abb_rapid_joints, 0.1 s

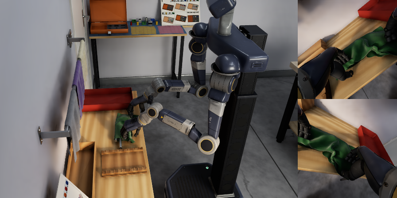R joints 26 -2 -47 107 -19 -68 40, 451 -104 16, 9 12 -99, 96 -27 5, 38, tips 14 19 124, 21 72 126, 4 72 125, -13 73 122, -27 75 109. L joints 47 22 -79 98 10 -62 30, 490 63 18, 4 -15 -99, -98 17 -7, 34, tips 15 -22 124, 21 -71 125, 4 -70 125, -12 -72 122, -28 -74 109. Torso joints 594. Base. Camera 557 1322 1057, -11 -83 -54, -99 12 1
T_ROB_R: MoveAbsJ [26.4,-1.9,-47.2,106.6,-19.3,-68.4,39.5], vmax, fine, tool0;
T_ROB_R: g_MoveTo 37.7;
T_ROB_R: Set_thumb [14.4,19.3,124.1];
T_ROB_R: Set_index [20.6,71.6,125.8];
T_ROB_R: Set_middle [3.9,72.3,125.3];
T_ROB_R: Set_ring [-12.6,72.6,121.8];
T_ROB_R: Set_little [-27.3,74.6,109.5];
T_ROB_L: MoveAbsJ [46.6,22.3,-78.6,97.9,10.1,-61.8,30.0], vmax, fine, tool0;
T_ROB_L: g_MoveTo 33.7;
T_ROB_L: Set_thumb [14.6,-22.0,124.3];
T_ROB_L: Set_index [20.9,-71.4,125.2];
T_ROB_L: Set_middle [3.9,-70.0,125.0];
T_ROB_L: Set_ring [-12.4,-71.9,121.9];
T_ROB_L: Set_little [-28.0,-74.5,109.4];
Set_torso [593.6];
Set_base [0.0,0.0,0.0];

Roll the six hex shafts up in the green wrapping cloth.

T_ROB_R: MoveAbsJ [26.4,-2.1,-47.2,106.2,-19.3,-68.0,39.4], vmax, fine, tool0;
T_ROB_R: g_MoveTo 36.1;
T_ROB_R: Set_thumb [14.4,21.3,124.1];
T_ROB_R: Set_index [20.6,70.9,125.3];
T_ROB_R: Set_middle [3.8,72.4,125.6];
T_ROB_R: Set_little [-27.2,74.5,109.4];
T_ROB_L: MoveAbsJ [46.3,22.5,-78.5,97.4,10.7,-62.2,30.0], vmax, fine, tool0;
T_ROB_L: g_MoveTo 31.6;
T_ROB_L: Set_thumb [14.8,-21.9,124.3];
T_ROB_L: Set_index [21.6,-68.4,125.2];
T_ROB_L: Set_middle [3.9,-69.0,124.9];
T_ROB_L: Set_ring [-12.1,-72.3,122.3];
T_ROB_L: Set_little [-27.9,-74.7,109.4];
